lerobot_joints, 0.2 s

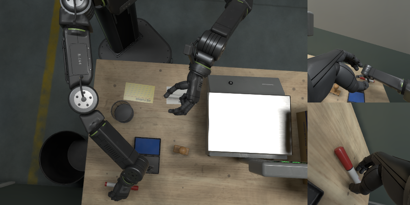R joints 81 43 -101 45 -130 73 -123, 604 -540 14, -35 -31 -88, 65 -76 1, 34, tips 13 16 104, 17 62 105, 3 63 105, -10 63 102, -23 65 92. L joints 84 10 -67 89 -108 42 -105, 512 -205 321, -26 -82 -50, -92 37 -13, 36, tips 12 -15 104, 20 -63 105, 6 -63 105, -9 -34 56, -18 -33 50. Torso joints 744. Camera 565 -316 1052, -12 10 -99, 66 75 0
{"right_j1.pos": 80.8, "right_j2.pos": 42.8, "right_j3.pos": -101.4, "right_j4.pos": 45.2, "right_j5.pos": -130.3, "right_j6.pos": 72.9, "right_j7.pos": -123.4, "right_grip.pos": 42, "right_thumb_x.pos": 12.6, "right_thumb_y.pos": 15.9, "right_thumb_z.pos": 104.3, "right_index_x.pos": 17.1, "right_index_y.pos": 62.4, "right_index_z.pos": 105.1, "right_middle_x.pos": 3.2, "right_middle_y.pos": 62.8, "right_middle_z.pos": 104.9, "right_ring_x.pos": -10.5, "right_ring_y.pos": 63.3, "right_ring_z.pos": 102.2, "right_little_x.pos": -22.9, "right_little_y.pos": 64.9, "right_little_z.pos": 91.6, "left_j1.pos": 83.8, "left_j2.pos": 10.4, "left_j3.pos": -66.5, "left_j4.pos": 89.2, "left_j5.pos": -107.7, "left_j6.pos": 41.7, "left_j7.pos": -105.0, "left_grip.pos": 44, "left_thumb_x.pos": 12.4, "left_thumb_y.pos": -15.0, "left_thumb_z.pos": 104.3, "left_index_x.pos": 20.4, "left_index_y.pos": -63.4, "left_index_z.pos": 105.4, "left_middle_x.pos": 5.5, "left_middle_y.pos": -63.4, "left_middle_z.pos": 105.2, "left_ring_x.pos": -8.5, "left_ring_y.pos": -33.6, "left_ring_z.pos": 55.6, "left_little_x.pos": -18.0, "left_little_y.pos": -32.6, "left_little_z.pos": 50.0, "t1.pos": 744.4}

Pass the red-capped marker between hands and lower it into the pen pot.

{"right_j1.pos": 80.7, "right_j2.pos": 42.7, "right_j3.pos": -101.4, "right_j4.pos": 45.0, "right_j5.pos": -130.2, "right_j6.pos": 72.7, "right_j7.pos": -123.5, "right_grip.pos": 38, "right_thumb_x.pos": 12.6, "right_thumb_y.pos": 18.9, "right_thumb_z.pos": 104.3, "right_index_x.pos": 18.0, "right_index_y.pos": 60.5, "right_index_z.pos": 105.1, "right_middle_x.pos": 3.2, "right_middle_y.pos": 60.8, "right_middle_z.pos": 104.9, "right_ring_x.pos": -10.5, "right_ring_y.pos": 60.3, "right_ring_z.pos": 102.3, "right_little_x.pos": -22.9, "right_little_y.pos": 61.9, "right_little_z.pos": 91.6, "left_j1.pos": 83.8, "left_j2.pos": 10.3, "left_j3.pos": -66.5, "left_j4.pos": 89.0, "left_j5.pos": -107.6, "left_j6.pos": 41.6, "left_j7.pos": -105.1, "left_grip.pos": 45, "left_thumb_x.pos": 12.5, "left_thumb_y.pos": -14.8, "left_thumb_z.pos": 104.3, "left_index_x.pos": 20.4, "left_index_y.pos": -63.4, "left_index_z.pos": 105.4, "left_middle_x.pos": 5.5, "left_middle_y.pos": -63.5, "left_middle_z.pos": 105.1, "left_ring_x.pos": -8.7, "left_ring_y.pos": -33.6, "left_ring_z.pos": 55.0, "left_little_x.pos": -17.7, "left_little_y.pos": -32.6, "left_little_z.pos": 50.1, "t1.pos": 744.3}
